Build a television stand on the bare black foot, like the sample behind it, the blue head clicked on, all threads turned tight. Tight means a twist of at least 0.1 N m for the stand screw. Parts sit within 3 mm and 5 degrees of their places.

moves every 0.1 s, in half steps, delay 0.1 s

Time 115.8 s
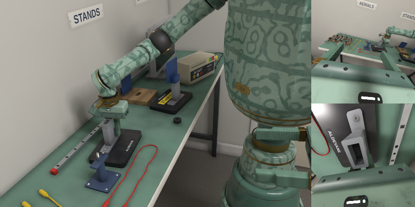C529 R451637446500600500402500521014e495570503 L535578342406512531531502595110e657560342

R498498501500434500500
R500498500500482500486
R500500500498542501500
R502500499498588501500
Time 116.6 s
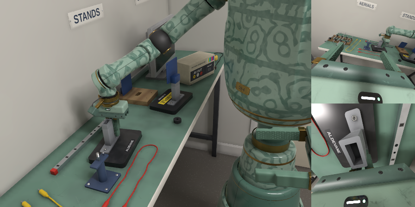C529 R451637446500600500406500534010e495571503 L535578342406512531531502595110e657560342

R502500499500568500500
R502500499498518501510
R500500500500458500504
R498500501500410500500
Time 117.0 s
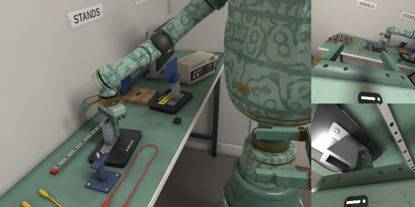C529 R451637446500600500433500574020e496572502 L535578342406512531531502595110e657560342

R498498501500390500500
R498498501500388500500
R498500501500386500500
R498500501500392500500
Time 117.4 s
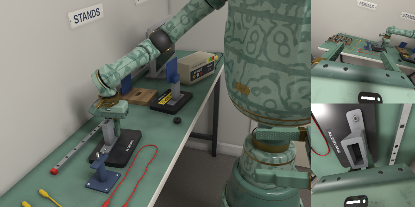C529 R451637446500600499401500511014e495570503 L535578342406512531531502595110e657560342

R500500500500434500500
R500498500500482500486
R500498500500542500500
R502498499500588500500
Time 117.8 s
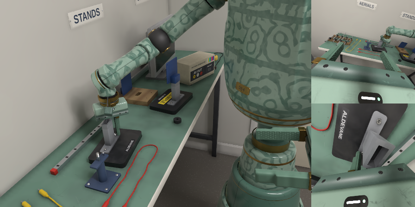C529 R451637446500600500408500462014e494570503 L535578342406512531531502595110e657560342

R502498499500610500500
R502498499500614500500
R502498499500614500500
R502498499500606500500
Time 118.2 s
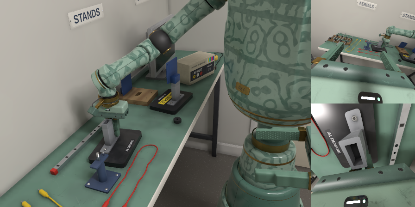C529 R451637446500600500406501534010e495571503 L535578342406512531531502595110e657560342

R502498499500568500500
R502498499500518500510
R500498500500458500504
R500498500500412500500
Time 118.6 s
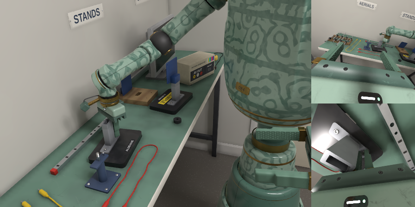C529 R451637446500600500434501575010e496572502 L535578342406512531531502595110e657560342

R499500503500390500500
R499500503500386500500
R498500501500386500500
R498500501500394500500
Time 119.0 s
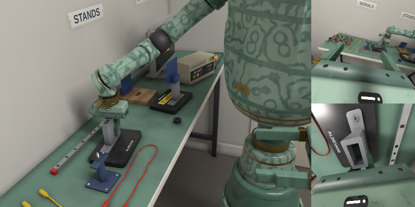C529 R451637446500600500402501522014e495570503 L535578342406512531531502595110e657560342

R500500500500432500500
hold
hold
hold
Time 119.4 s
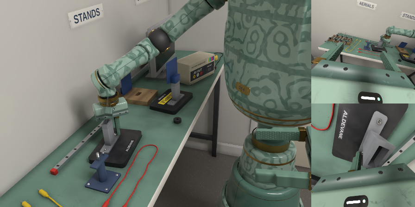C529 R451637446501600500408500461014e494570503 L535578342406512531531502595110e657560342

R500500500500546500486
R501500502500592500500
R503500501500614500500
R503500501500614500500
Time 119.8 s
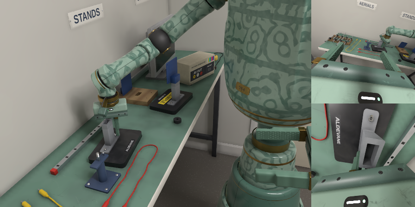C529 R451637446501600500400500493010e494570503 L535578342406512531531502595110e657560342

R503500501500614500500
R503500501500606500500
R503500501500566500500
R503498501500516500510
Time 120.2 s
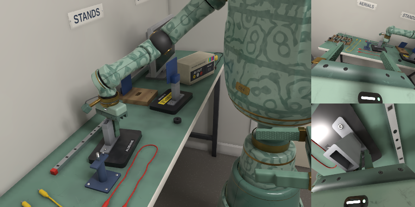C529 R451637446500600500427501568010e496572502 L535578342406512531531502595110e657560342

R503498501500458500505
R501498502500412500500
R498498501500390500500
R497500499500386500500
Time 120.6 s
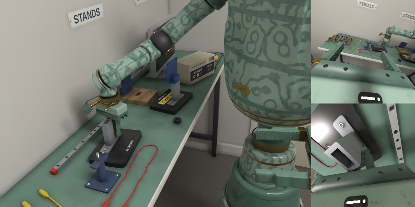C529 R451637446500600499414500550015e495571503 L535578342406512531531502595110e657560342

R497500499500386500500
R498500501500394500500
R500500500500434500500
R500498500500484500486
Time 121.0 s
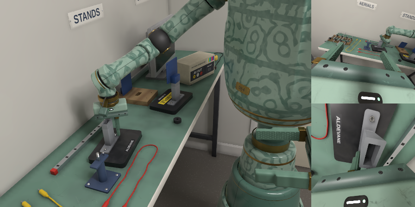C529 R451637446500600500402500480015e494570503 L535578342406512531531502595110e657560342

R500498500500542500500
R501498502500588500500
R503498501500610500500
R503498501500612500500
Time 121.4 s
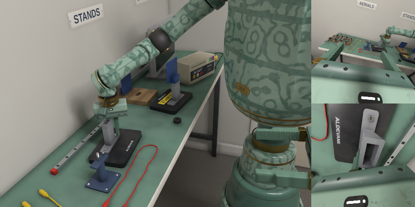C529 R451637446501600499400501493010e494570503 L535578342406512531531502595110e657560342

R503498501500612500500
R502498499500606500500
R502498499500568500500
R502498499500518500510
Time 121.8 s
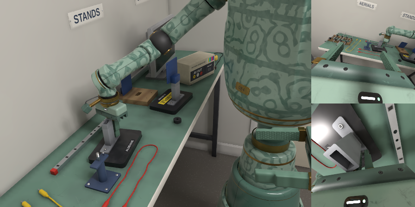C529 R451637446500600500426501567010e496572502 L535578342406512531531502595110e657560342

R501498502500458500504
R501498502500412500500
R498500501500390500500
R498500501500386500500
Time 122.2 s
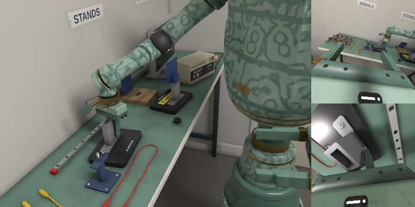C529 R451637446500600500414501550014e495571503 L535578342406512531531502595110e657560342

R498500501500386500500
R498500501500394500500
R500500500500434500500
R500498500500482500486
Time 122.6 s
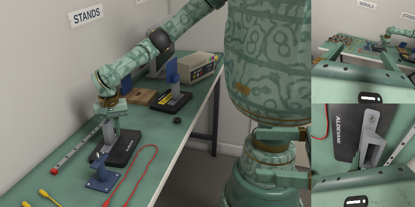C529 R451637446501600500402500480014e494570503 L535578342406512531531502595110e657560342

R500498500500542500500
R502500499498588501500
R502500499498610501500
R502500499500614500500
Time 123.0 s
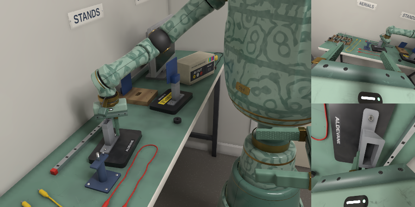C529 R451637446500600499400500493010e495570503 L535578342406512531531502595110e657560342

R502500499500614500500
R502500499500604500500
R502498499500566500500
R502498499500518500510
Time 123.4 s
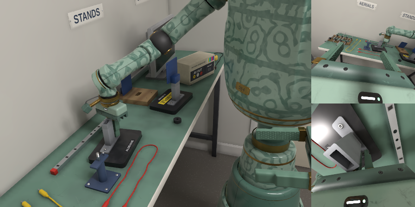C529 R451637446500600500426500567010e496572502 L535578342406512531531502595110e657560342

R500498500500458500504
R501500502500412500500
R499500503500392500500
R498500501500388500500
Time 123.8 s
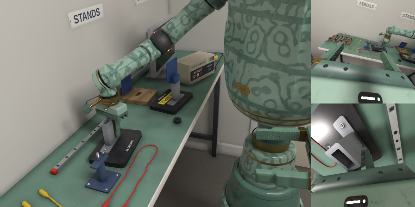C529 R451637446500600500413500550014e495571503 L535578342406512531531502595110e657560342

R496500500500386500500
R498500501500394500500
R500498500500432500500
hold
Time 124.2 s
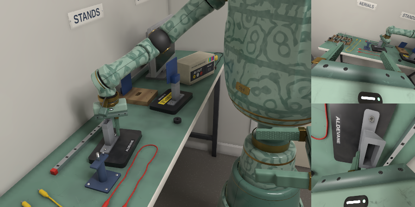C529 R451637446500600499402500480014e494570503 L535578342406512531531502595110e657560342

hold
R500500500
R500500500500508500487
R501500502500546500500
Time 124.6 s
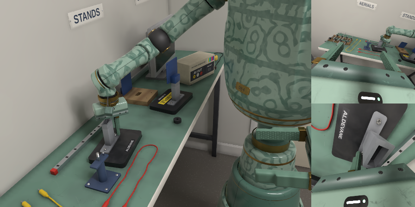C529 R451637446500600499408500461014e494570503 L535578342406512531531502595110e657560342

R503500501500588500500
R503500501500610500500
R503500501500614500500
R503500501500614500500
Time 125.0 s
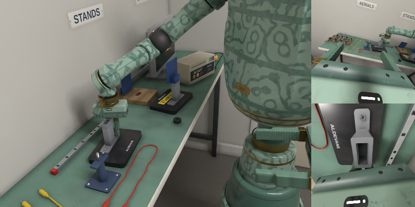C529 R451637446500600499401500513010e495571503 L535578342406512531531502595110e657560342

R502500499500606500500
R502500499500566500500
R502498499500526500500
hold
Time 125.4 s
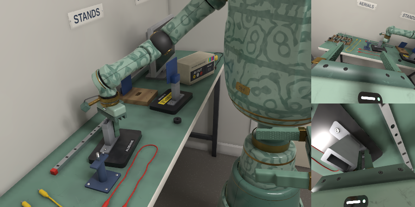C529 R451637446500600500432500574010e496572502 L535578342406512531531502595110e657560342

hold
hold
R502498499499492498510
R500498500499454498504
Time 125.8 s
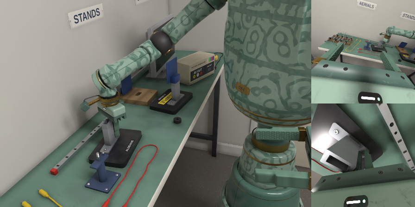C529 R451637446500600500434500575010e496572502 L535578342406512531531502595110e657560342

R499500503500412500500
R499500503501392502500
R498500501500386500500
R498498501500386500500
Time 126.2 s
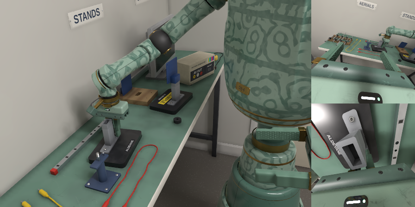C529 R451637446500600500405500531014e495571503 L535578342406512531531502595110e657560342

R498500501500394500500
R500500500500432500500
R500498500500482500487
R500498500500542500500
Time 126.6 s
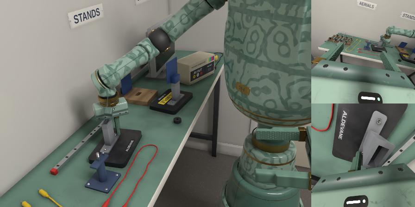C529 R451637446500600500407500463014e494570503 L535578342406512531531502595110e657560342

R500498500500590500500
R502498499500610500500
R502498499500610500500
R503500501500584500500
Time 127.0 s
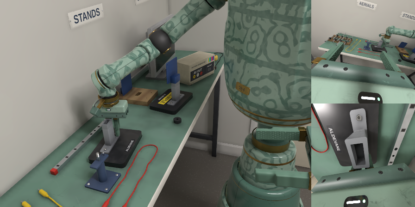C529 R451637446501600500403501523010e495570503 L535578342406512531531502595110e657560342

R501500502500556500500
R503500501500540500500
R502500499500538500500
R502500499500538500500
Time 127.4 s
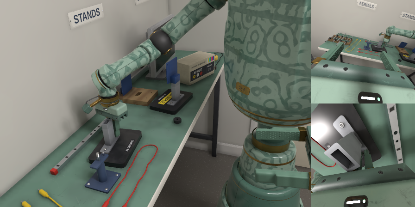C529 R451637446500600500420500560009e495571502 L535578342406512531531502595110e657560342

R502500499500534500500
R502500499500522500500
R502500499500502500510
R500500500500456500505
